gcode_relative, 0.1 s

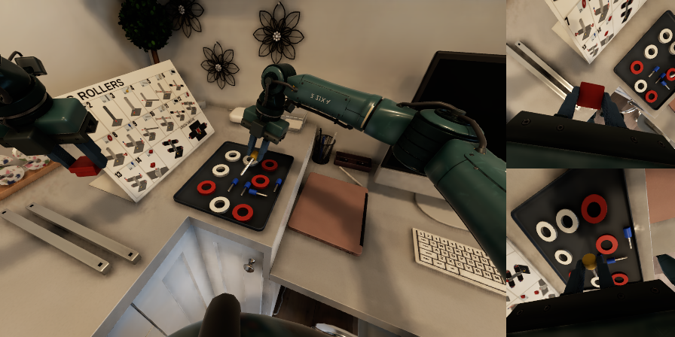R 582 -73 99, 4 24 -97, -62 -75 -21, 22. L 443 256 211, 29 0 -96, 0 -100 0, 41. Base. Head -7 40. Camera 114 -10 442, 76 -9 -64, -12 -99 0

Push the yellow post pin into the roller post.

T1 G91 G1 X-1.2 Y-2.4 Z3.8 A-1.6 B-2.8 C7.9 S0.0
T2 G91 G1 X0.0 Y0.0 Z0.0 A0.0 B0.0 C0.0 S31.3
